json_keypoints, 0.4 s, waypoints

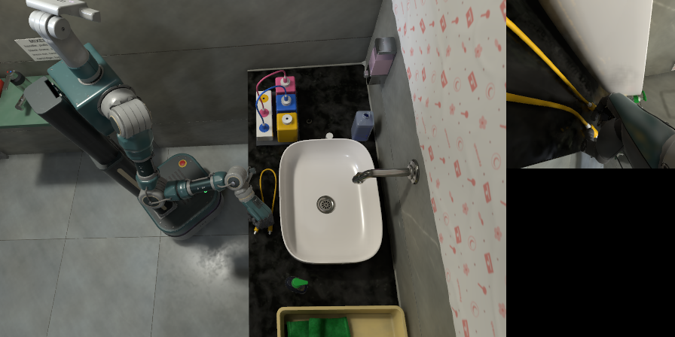R 180 -578 9, -46 -28 -84, 43 -90 6, 6, tips 17 32 105, 18 63 106, 6 43 73, -10 40 65, -21 39 59. Base. Camera 63 -892 1348, 17 35 -92, 77 -63 -10
{"arm": {"points": [235.3, -543.7, 109.4, 173.9, -566.0, 7.9, 185.2, -589.4, 9.5], "thumb": [17.4, 31.9, 105.0], "index": [18.0, 62.5, 106.2], "middle": [6.3, 43.3, 72.8], "ring": [-9.7, 40.0, 65.4], "little": [-21.3, 39.0, 58.9]}, "base": [0.0, 0.0, 0.000]}

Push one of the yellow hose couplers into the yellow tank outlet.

{"arm": {"points": [233.3, -544.8, 100.1, 171.7, -564.8, -2.1, 185.4, -593.2, 0.0], "thumb": [17.4, 28.0, 106.3], "index": [17.8, 66.0, 107.5], "middle": [6.6, 43.4, 73.5], "ring": [-9.8, 40.0, 66.5], "little": [-21.2, 39.5, 59.1]}, "base": [0.0, 0.1, 0.000]}
